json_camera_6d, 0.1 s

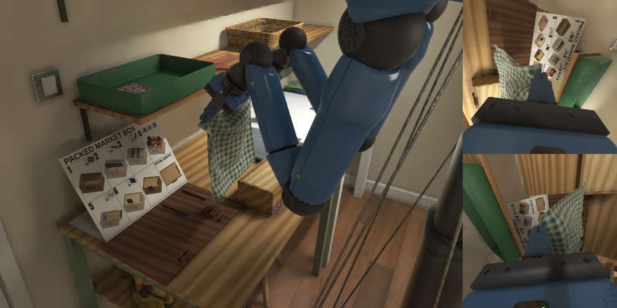R 45 -187 1131, -54 52 66, 66 75 -5, 2. L -65 -99 971, -54 52 66, -66 -75 5, 2. Base. Camera 815, 0 -88 -48
{"right": {"position": [0.045, -0.187, 1.131], "rotation": [0.517, -0.409, 0.752, 0.663, 0.747, -0.050], "gripper": 0.002}, "left": {"position": [-0.065, -0.099, 0.971], "rotation": [-0.519, 0.410, -0.750, -0.662, -0.748, 0.050], "gripper": 0.002}, "base": [0.000, 0.000, 0.000]}

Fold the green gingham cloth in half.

{"right": {"position": [0.046, -0.187, 1.129], "rotation": [0.518, -0.411, 0.751, 0.663, 0.748, -0.048], "gripper": 0.000}, "left": {"position": [-0.065, -0.099, 0.969], "rotation": [-0.519, 0.410, -0.750, -0.661, -0.749, 0.048], "gripper": 0.001}, "base": [-0.006, 0.045, 0.000]}
